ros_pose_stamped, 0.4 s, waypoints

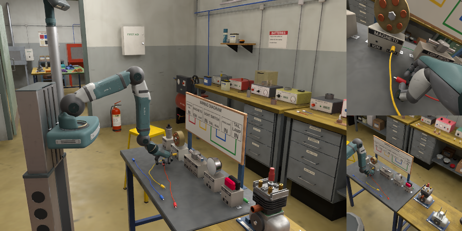R 498 211 786, -1 29 -96, 100 2 0, 10, tips 17 29 105, 18 64 106, 6 43 73. Base. Camera 479 -1338 1521, 5 96 -27, 100 -5 0
pose: {position: {x: 0.4983, y: 0.2109, z: 0.7864}, orientation: {x: -0.692, y: -0.706, z: -0.103, w: 0.105}}
gripper: {position: 0.0100}
thumb: {thumb_x: 0.0171, thumb_y: 0.0287, thumb_z: 0.1050}
index: {index_x: 0.0178, index_y: 0.0642, index_z: 0.1061}
middle: {middle_x: 0.0061, middle_y: 0.0432, middle_z: 0.0729}
base: {forward: 0.0000, left: 0.0000, turn_left: 0.000}

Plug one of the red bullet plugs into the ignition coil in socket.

pose: {position: {x: 0.4980, y: 0.2121, z: 0.7775}, orientation: {x: -0.693, y: -0.705, z: -0.104, w: 0.104}}
gripper: {position: 0.0096}
thumb: {thumb_x: 0.0174, thumb_y: 0.0291, thumb_z: 0.1058}
index: {index_x: 0.0171, index_y: 0.0654, index_z: 0.1072}
middle: {middle_x: 0.0063, middle_y: 0.0432, middle_z: 0.0744}
base: {forward: 0.0002, left: 0.0000, turn_left: -0.001}
